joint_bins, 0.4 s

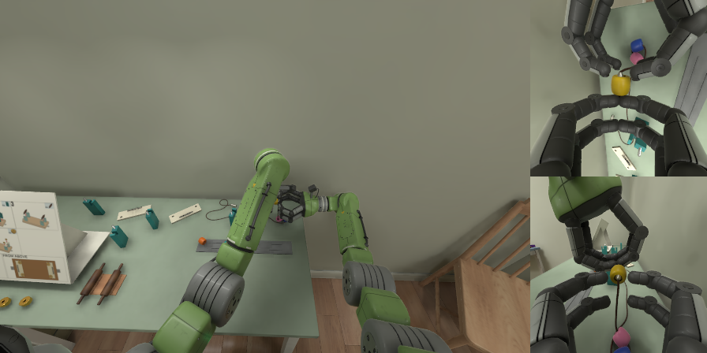R joints 9 30 17 40 131 -123 40, 610 -26 102, -1 100 -3, 100 1 0, 23, tips 19 -20 131, 18 19 130, -18 19 130, -18 -19 131. L joints -25 13 56 56 37 -135 68, 612 20 117, 37 9 -92, -93 3 -37, 0, tips 18 7 130, 18 -7 131, -18 -6 130, -18 6 130. Torso joints 627. Base. Camera 119 2 663, 76 2 -66, 3 -100 0

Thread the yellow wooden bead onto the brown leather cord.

128 128 128 128 128 128 128 64 128 128 128 128 128 128 128 128 128 128 128 128 106 151 115 107 84 110 127 1 128 128 128 128 128 128 128 128 128 128 128 128 128 128 128 128
